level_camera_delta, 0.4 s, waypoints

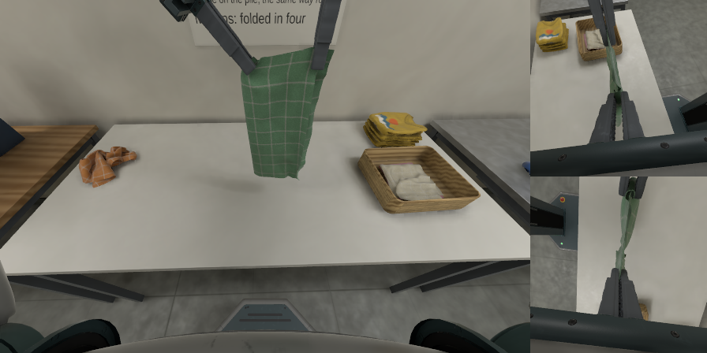R 104 121 406, -4 100 -6, 1 7 100, 2. L -34 126 406, 65 76 -7, -4 -6 -100, 10. Base. Head 0 49. Camera 576, 0 75 66, 100 0 0

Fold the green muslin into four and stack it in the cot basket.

R502501501500500500499 L499501501500500501490 B501406500 E500499
